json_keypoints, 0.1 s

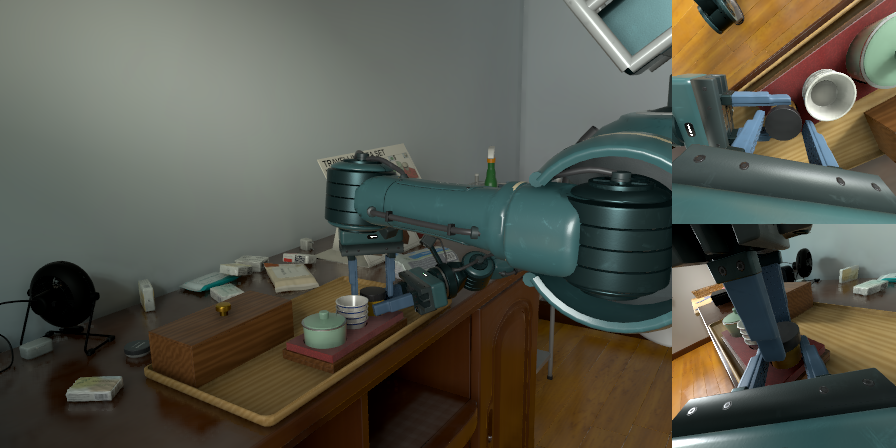R 510 -78 48, 60 78 -18, 79 -61 0, 41. L 513 -74 76, 0 0 -100, 75 67 0, 53. Base. Camera -59 784 438, 59 -78 -22, -80 -59 -4
{"right": {"points": [437.5, -171.4, 69.8, 485.6, -59.3, 48.5, 533.8, -96.6, 48.3]}, "left": {"points": [513.1, -74.6, 196.1, 539.9, -49.7, 76.1, 485.2, -98.5, 76.2]}, "base": [0.0, 0.0, 0.000]}

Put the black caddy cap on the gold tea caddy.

{"right": {"points": [437.2, -171.2, 69.9, 489.2, -62.2, 48.6, 529.6, -93.4, 48.3]}, "left": {"points": [513.3, -74.5, 195.6, 543.3, -46.8, 75.5, 482.2, -101.6, 75.7]}}
